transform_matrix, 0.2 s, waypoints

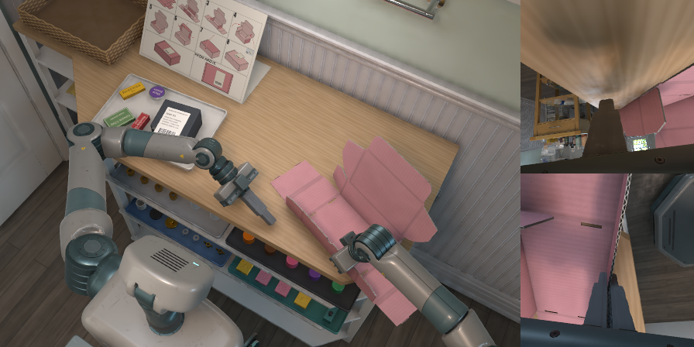R 484 -194 902, 15 28 -95, -94 34 -5, 3. L 480 21 888, -6 -84 -53, 100 -7 0, 0. Base. Camera -110 -291 2224, 45 27 -85, 54 -84 2
right matrix: -0.311 -0.938 0.154 0.484 -0.897 0.343 0.280 -0.194 -0.315 -0.051 -0.948 0.902; gripper: 0.003
left matrix: 0.038 0.997 -0.061 0.480 0.530 -0.072 -0.845 0.021 -0.847 0.000 -0.531 0.888; gripper: 0.000
base: 0.000 0.000 0.000

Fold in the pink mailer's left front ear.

right matrix: -0.314 -0.938 0.146 0.483 -0.896 0.343 0.283 -0.194 -0.315 -0.042 -0.948 0.890; gripper: 0.000
left matrix: 0.056 0.994 -0.091 0.512 0.528 -0.106 -0.843 0.015 -0.847 -0.001 -0.531 0.886; gripper: 0.001
